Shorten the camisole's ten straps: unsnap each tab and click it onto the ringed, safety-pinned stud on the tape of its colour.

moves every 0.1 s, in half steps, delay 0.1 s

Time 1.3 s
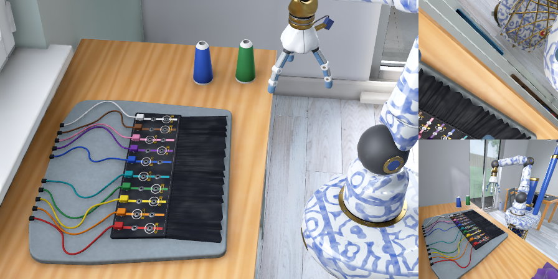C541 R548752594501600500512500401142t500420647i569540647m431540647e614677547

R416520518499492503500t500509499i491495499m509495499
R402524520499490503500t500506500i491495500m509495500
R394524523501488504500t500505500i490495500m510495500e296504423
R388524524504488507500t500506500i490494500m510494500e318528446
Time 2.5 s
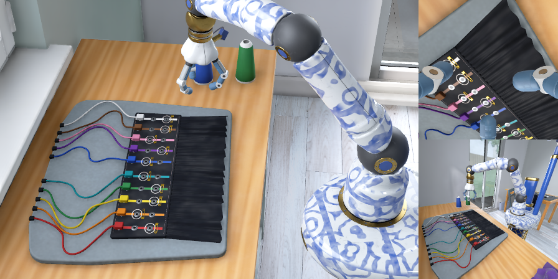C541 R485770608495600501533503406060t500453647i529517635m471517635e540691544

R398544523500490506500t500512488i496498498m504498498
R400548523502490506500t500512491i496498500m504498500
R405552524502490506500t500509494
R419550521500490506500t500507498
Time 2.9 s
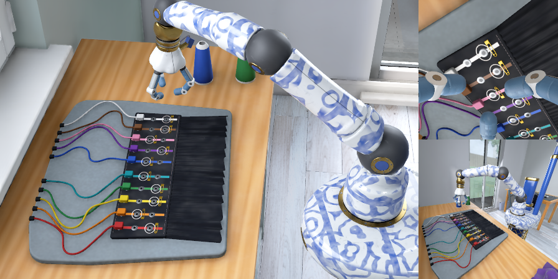C541 R464780612493600501540504409038t500470634i522513633m478513633e527706554

R436546518500492506500t500505499m501499500
R455536510502494506500t500497502i494496497m506496497
R471526507t500493501i499500500m500499500
R485514505t500500499i501500500
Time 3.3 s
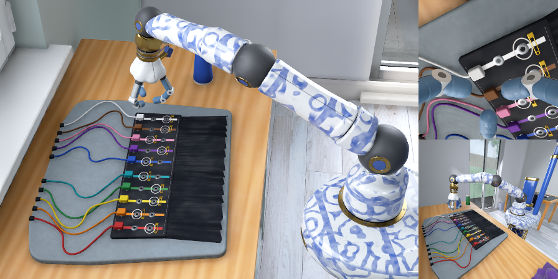C541 R453789615491600500545505411032t500474633i520511632m480511632e521720562

Rt500506499
Rm499501500
hold
R498504501
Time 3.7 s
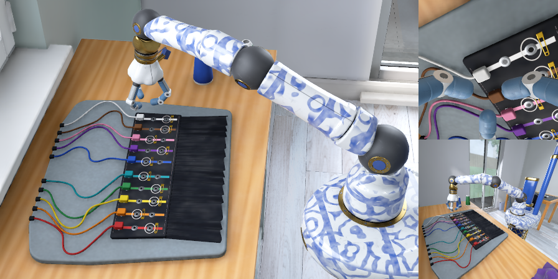C541 R451791615490599501545505411031t500476633i520511632m480511633e520723564

R489522504
R480540504
R480546504
R486540502
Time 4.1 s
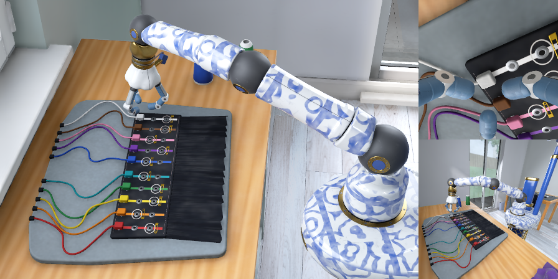C541 R448796616490599501545505411031t500477633i521511632m480512632e519727565

R494532502
R498526501t500502500i498499500m502499500
R500516500t500505500i496498500m504498500e494508494
R500510500i496498500
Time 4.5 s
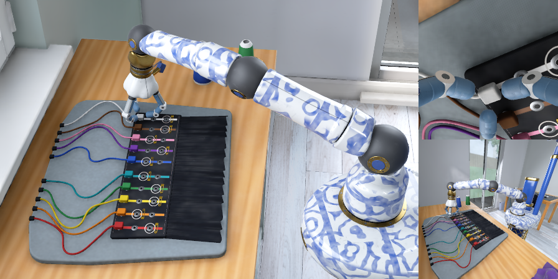C541 R447802616490599501545505411030t500477633i520511632m480511632e518731567

Rt500504500i496498500m504498500
Rt500504500i496498500m504498500
Rt500504500i496498500m499500500
Rt500499500i496498500m499500500
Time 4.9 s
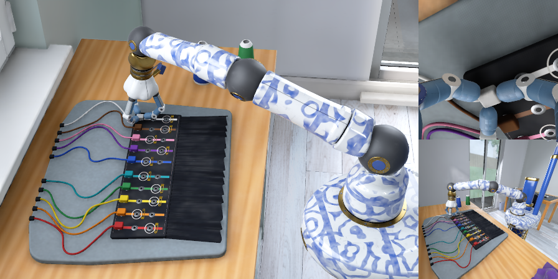C541 R447804616490599501545505411019t500483633i515509633m484509633e517732566

Rt500502497i496498497m505497497
Rt500509494i489493491m514492491
Rt500510493i488493490m515492490
Rt500511493i486492489m516491489
Rt500512492i485491488m517490488
R500492500
R500486500
R500482500i484491487m518490486
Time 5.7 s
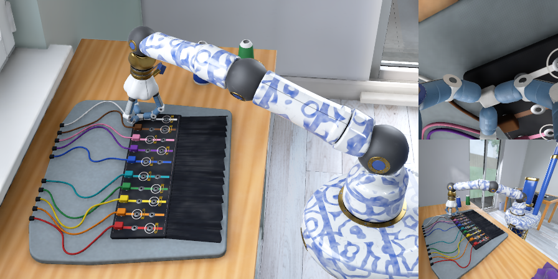C541 R447803616490599501545506411018t500483633i514508632m484509633e517732566

R504488499i485492488m517490487
R518492498
R537494497
R558498497
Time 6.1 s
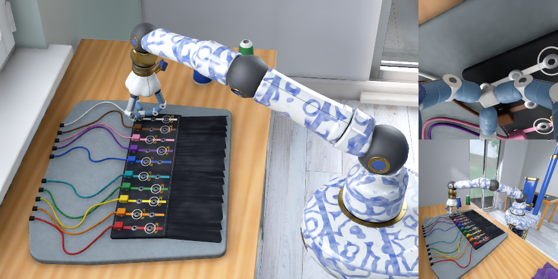C541 R448801616490599501545506411018t500483633i514508632m484509633e518729565

R570502497m518490486
R566504496i484491488
R551506497t500514490i482490486m520488484e522456491
R529504497i483491487m519489485
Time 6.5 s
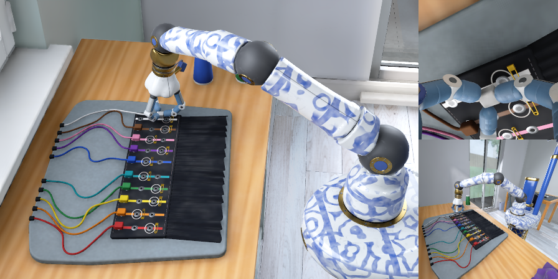C541 R462801616489599501545506411018t500483633i514508632m484509633e522716558

Rt500512492i485492489m517490487
hold
hold
hold
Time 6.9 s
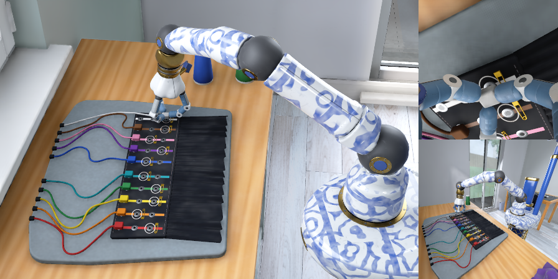C541 R465801615490599501545506411018t500483633i514508632m484509633e524712558

R503504501
R503508501
R501512502e506500513
R500512500e507498515
R500514500e504500511
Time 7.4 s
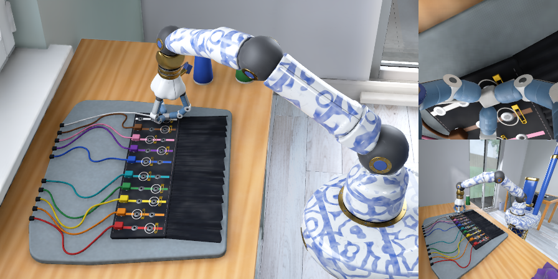C541 R465803615490599501545505411018t500483633i514508632m484509633e524713559

R500520500t500513491i483491487m519489485e501504510
R500520500t500515489i482490485m521488482e499506509
Rt500516488i480488482m522487481e497506505
Ri480488483
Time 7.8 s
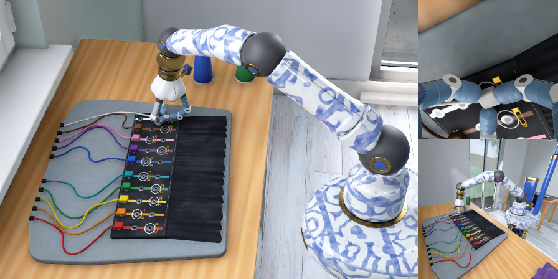C541 R465804615489599501545506411018t500483632i514508631m484509632e525712561

hold
Rt500513492i484491488m518490487
R500514500t500504498i494496497m507496497
R501510502t500499500i500500501m500500501
R501508502t500498500i501501500m499500500e503500510
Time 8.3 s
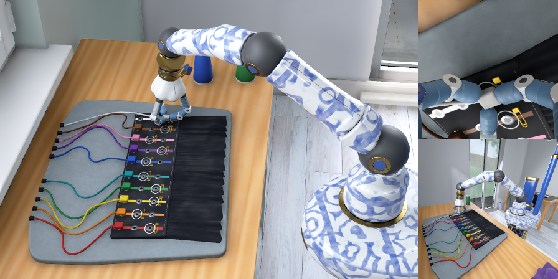C541 R465804615489599501545506411018t500483632i514508631m484510632e525712561

R501504502t500498500i502501500m498501500e505498511
Rt500497500i503502500m498501500
R498498501t500495500i505503501m495503500
R500492500i505503501
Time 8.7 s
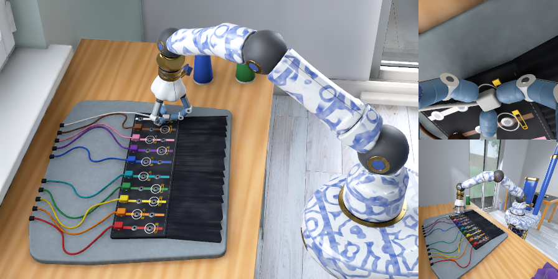C541 R465804616490599501545506411022t500481632i515509631m482511632e526711562

R499484498
R494476495m500500501
R483474493t500499501
R467480483m501499500
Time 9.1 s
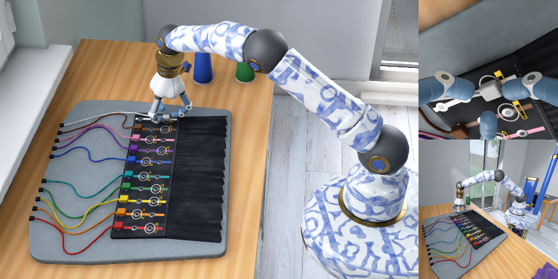C541 R464801615490599501545506411032t500477632i520512632m479513633e527711562

R452490473
R439496467
R435500466
R447506471
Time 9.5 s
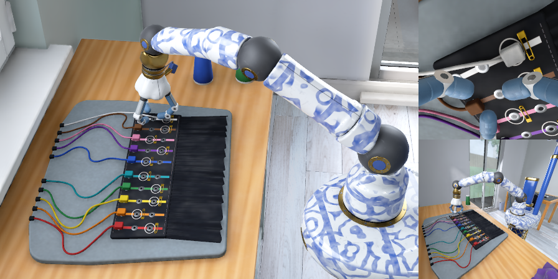C541 R454799609490599501545505411032t500476633i520512632m479512632e523715561

R462514478
R480518490
R492520496t500503499i498499500m502499500
R498516501t500505499i496498500m504498500
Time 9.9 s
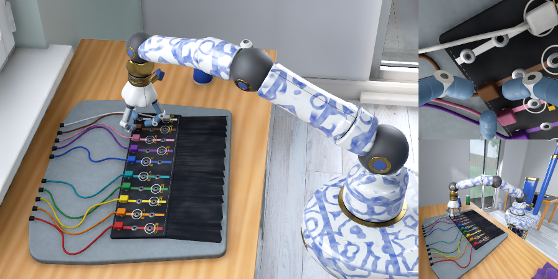C541 R447802606490599501545505411031t500476633i520512632m479512632e519722560

R500512500t500505500m504498500
Rt500504500i496497500m504497500
Rt500503500i496497500m504497500
Rt500503500i496497500m500499500
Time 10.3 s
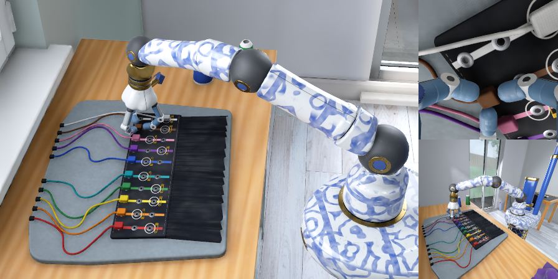C541 R447804605490599501545505411021t500482632i516509632m483510633e519722561

Rt500499500i496498500m499500500
Rt500500499i499500500m502499499
Rt500506496i492495494m511494493
Rt500511493i486492488m517490488
Rt500510494i487493490m515491489
Rt500511493i486492488m517490487
R500492500
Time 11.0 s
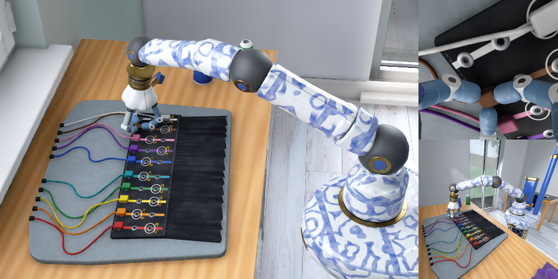C541 R447804605490599501545505411018t500483632i513508632m484509633e519722560

R500486500
R500482500t500512492i485491488m519489486
R503488501i484491488m520489485
R519492500t500513491
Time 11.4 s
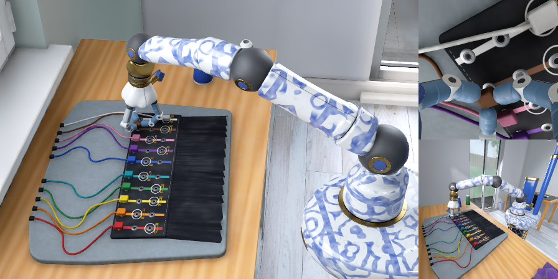C541 R447801606490599501545506411018t500483632i512507631m484509633e519722561

R537496497m520489484
R557500495e524446478
R572502494e530440476
R568504496t500514490i483490486m521488482e530448482
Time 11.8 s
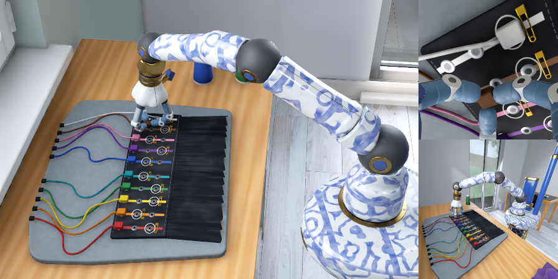C541 R455801605489599501545506411018t500483632i512507632m484509633e523714558

R552506498t500516489i481489484m523487480e522466491
R527504500t500516488m524487479
R510502499
hold
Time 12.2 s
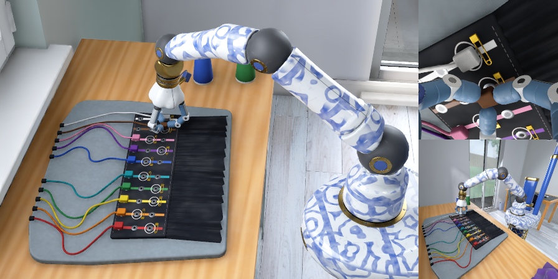C541 R465802605489599501545506411018t500483632i512507632m483509633e528706555

hold
R500502500
R500506500
R500510500
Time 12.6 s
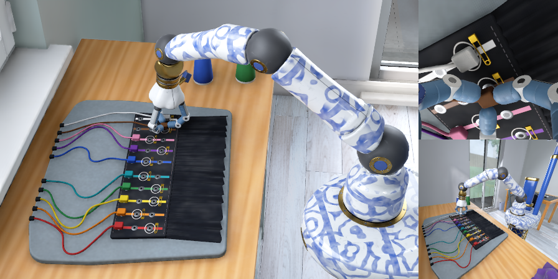C541 R465802605490599501545506411018t500483632i512507632m483509633e528706555

R501514502
R500516500
R500522500
hold
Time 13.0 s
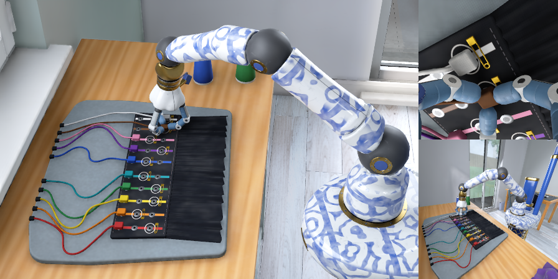C541 R465803605489599501545506411018t500483632i512507632m483509633e527706556

R498520501t500515489i481488483m523487481
hold
hold
R498514501t500508495i489494493m513493492
R498508501t500500501i500500501m501500500
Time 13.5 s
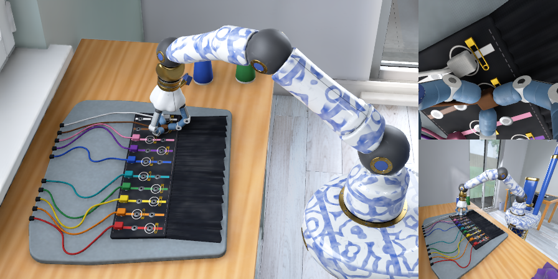C541 R465804605489599501545506411018t500483631i512507630m483510633e527707556

R498506501t500499500i501500501m500501500
R498504501t500498500i502501501m499501500
R500502500t500497500i502501500m498501500
R500498500t500496500i503501500m497501500
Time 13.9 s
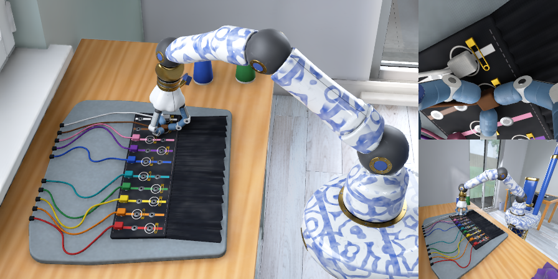C541 R465804605489599501545506411019t500483631i513508631m483510633e527707556

R500492500t500493501i507504501m495502500
R498484501t500493502m498501500
R492478496t500497501
R484474490
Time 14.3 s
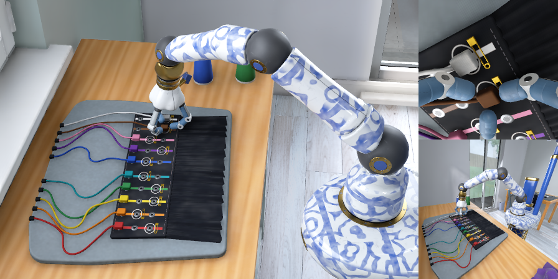C541 R465803605490599501545506411031t500476632i518511632m479512633e528706556

R467480481t500501500
R450490474
R438498469
R435500468
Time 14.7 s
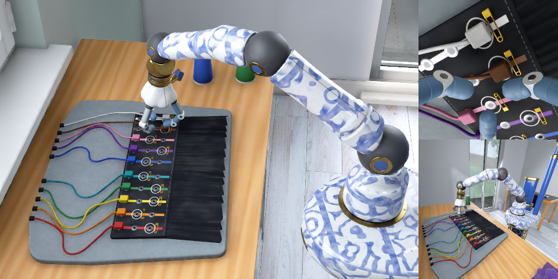C541 R460799602490599501545506411032t500476632i520512632m479512633e526708554

R447506471
R460512479
R478518490
R492520496t500503500i498498500m503499500
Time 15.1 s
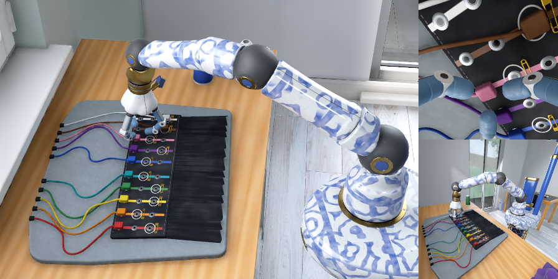C541 R447800595490600501545505411032t500476633i520512632m479512633e520716554

R500518500t500505500i496497500m504498500
R501510502m504497500
R501504502t500504500i496498500m504497500
Rt500503500i496498500m504497500
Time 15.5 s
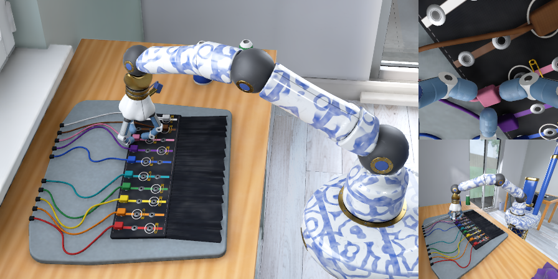C541 R446803595490599501545505411024t500480633i517510632m482510633e519718554

Rt500503500i496498500m500500499
Rt500504500i496498500m499501499
Rt500502498i496498498m506497497
Rt500506495i490494492m513492492
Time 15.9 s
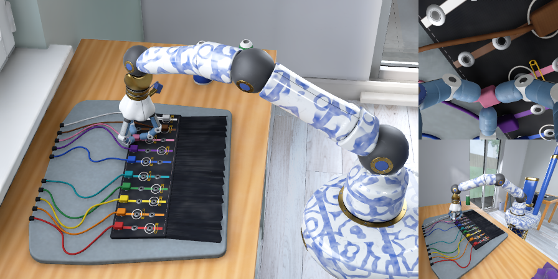C541 R446803595490599501545506411019t500483633i514508633m483510633e520717554

Rt500510492i485491487m518489487
R500500500i486491488
Ri486492489m518490488
R500492500
R500486500t500512491i484491486m520489485
R500482500t500514489i482490484m521488482
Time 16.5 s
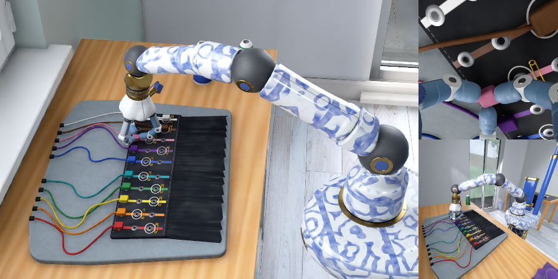C541 R446803595490599501545505411018t500483633i513508632m484509633e520717554

R502486499t500515489m523487481
R516494499t500512492i486492489m519489486
R533498498t500511492m518490486
R543502497
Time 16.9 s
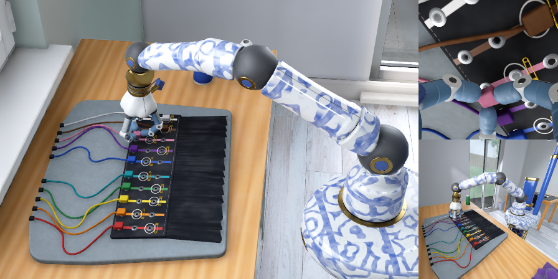C541 R447801595490599501545506411018t500483633i513508632m484509633e521715553

R541506498
R527504498
hold
R500500500
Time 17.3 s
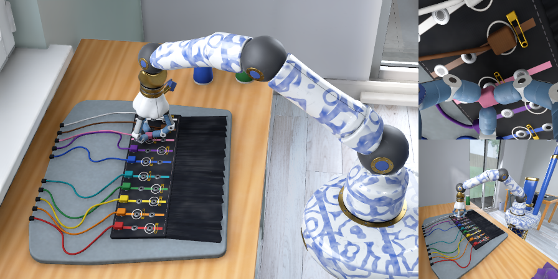C541 R455801595489599501545506411018t500483633i513508632m484509633e525708552

hold
hold
R500504500i487493490
R500508500
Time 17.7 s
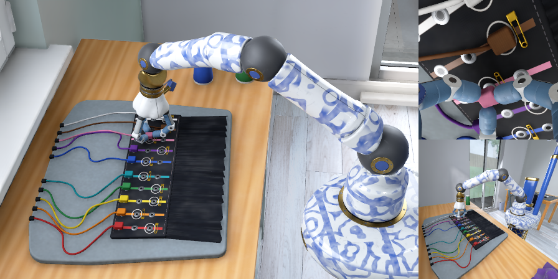C541 R455801595490599501545506411018t500483633i513508632m484509633e525708552

R500512500
R500512500
R500516500i486492489m519489485
R500520500
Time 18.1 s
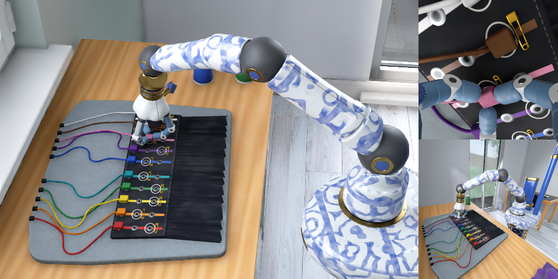C541 R455803595489599501545506411018t500483632i513508632m484509633e524709552

R498520501t500513490i484491487m521488483
R499518503t500515489i482491486m523487481
Ri481489484m524487480
hold
Rt500512493i485491489m519489486
R498512501499500498500t500504498i494497497m507496496
R498510501t500499500i500500501m500500501
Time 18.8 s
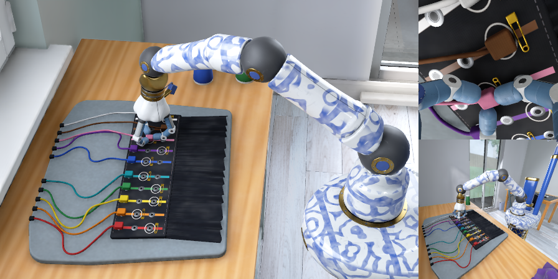C541 R455804595489599501545506411018t500483631i513508630m483509633e524709552

R498508501t500498500i501501500m499501500
R498504501t500497500i502501500m498501500
Rt500497500i502501500m497501500
R501498502t500496500i505503500m495502500
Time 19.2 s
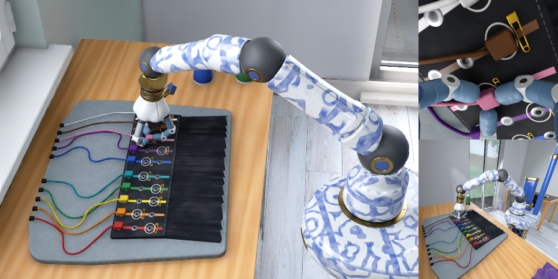C541 R455804595489599501545505411021t500482631i514508630m483510633e524710552

R501492502t500496501i506504502
R500484500i505503502m498501500
R493476492
R484474482i501500501
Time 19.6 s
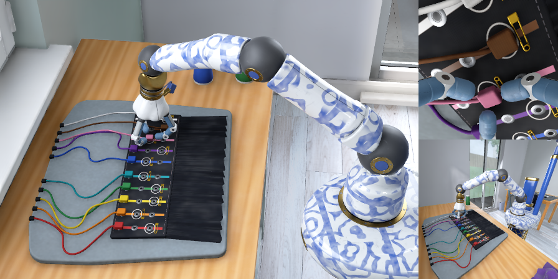C541 R455803595490599501545505411031t500477632i519512632m479512633e524709552

R471480469m501500500e490508480
R462490458e482516476
R462502458
R469512468
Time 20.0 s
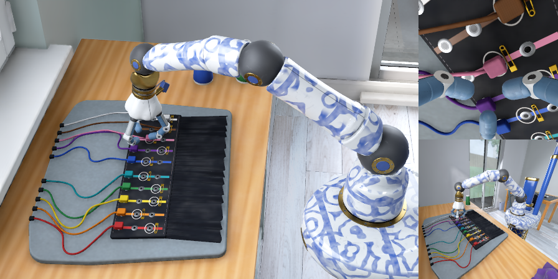C541 R451799590490599501545505411032t500476632i520512633m479512633e523710549

R482518483
R493522492t500503500i497498500m502499500
R499516498t500505500i496497500m504498500
R500512500i496497500m504498500
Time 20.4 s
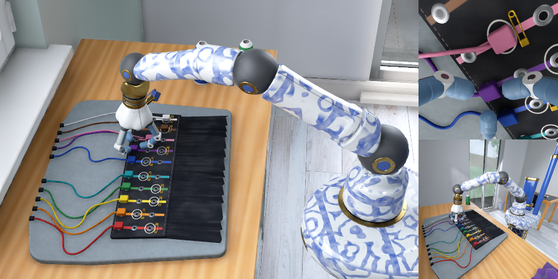C541 R445802584490599501545505411030t500477632i520512633m480512633e520713547

Rt500504500i495497500m504497500
Rt500503500i495498500m504497500
Rt500500501i495498500m504497500
Rt500501498i495497496m504498497
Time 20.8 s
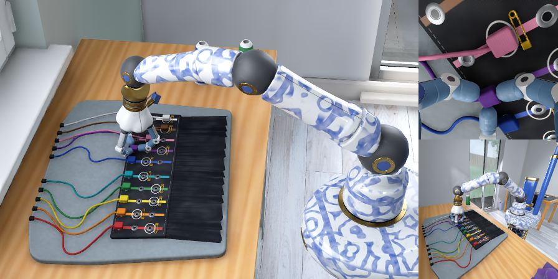C541 R445804584490599501545505411019t500482633i515508633m484509633e520714547

Rt500508494i487493490m513493490
Rt500514490i481489482m519489483
Rt500515490i479488481m521488482
Rt500512492i483490486m517490486
R501498502t500510493i485491487m515491488
R501492502
R501486502
R500480500t500512492i483490485m517490486
R504486499t500510493i485491488m515491488
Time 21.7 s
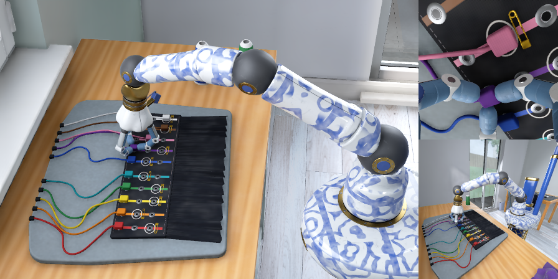C541 R445802584490599501545505411018t500482632i514508632m485508632e520713547

R518492498
R537496497
R560500496
R570502495
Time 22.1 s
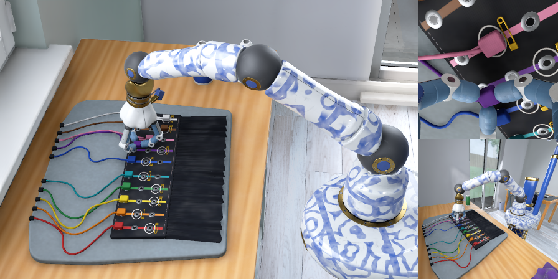C541 R448801584490599501545505411018t500482632i514508632m485508632e523709547

R566504496t500511493i484491487m516491487
R549506497t500513492i482490485m518490485e522472489
R527504498t500512492i483490486m517490486
R510502499t500510493i485491488m515491488
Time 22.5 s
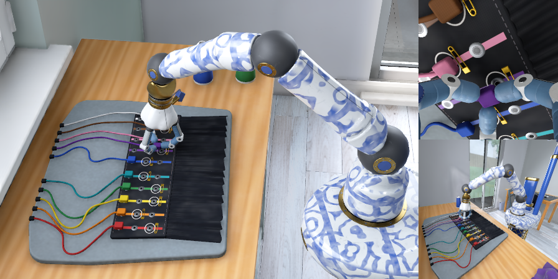C541 R462801583489599501545506411018t500482632i514508632m485508632e530700545

hold
hold
R500504500
R500508500
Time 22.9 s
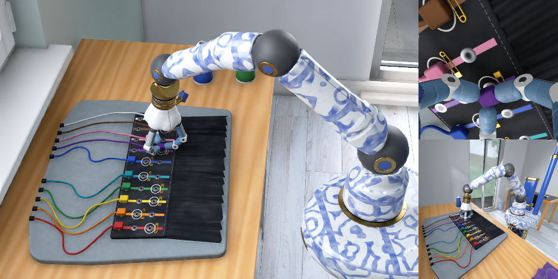C541 R463802583490599501545505411018t500482632i514508632m485508632e530700544

R501510502
R500512500
R500516500t500511493i484490487m516490487
R500520500t500513492i482489485m518489485
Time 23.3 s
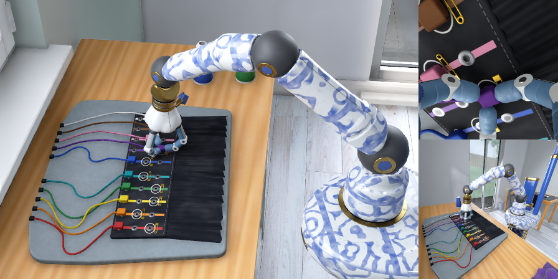C541 R463803583490599501545505411018t500482632i514508632m485508632e530700544

R498522501t500515490i481488483m520488483
Ri479489482m521489482
hold
Ri479488483
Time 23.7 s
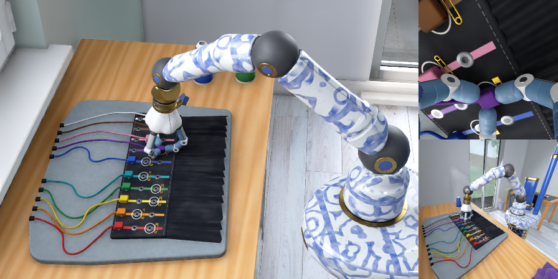C541 R463804583489599501545506411019t500482631i514508631m485508632e529701544

R498516501t500512493i484491488m517491487
R498512501t500504498i494496497m506496497
R498508501t500499500i500500501m500500501
R498506501t500498500i501500500m499501500
R498502501t500497500i502501500m498501500
Rt500497500i502501500m497501500
R501498502t500496500i503502500m496502500
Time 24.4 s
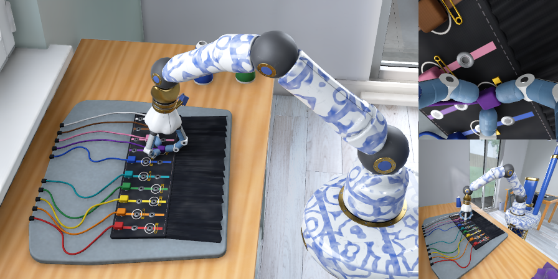C541 R463804583490599501545505411021t500481631i515508631m484509632e529701545

R501492502t500495501i503502500
R500484500
R492476496t500499501i502501501m499501501
R484474490i502501501
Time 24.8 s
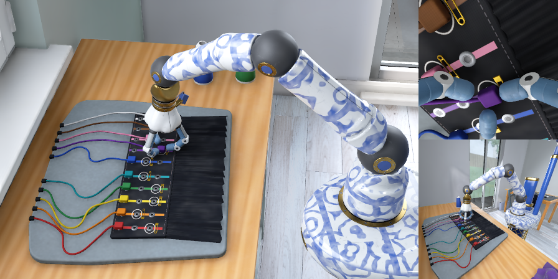C541 R463803584490599501545505411029t500476631i518510631m480511632e530700544

R467480483t500501501
R452490475i501501501
R440496469
R437500465
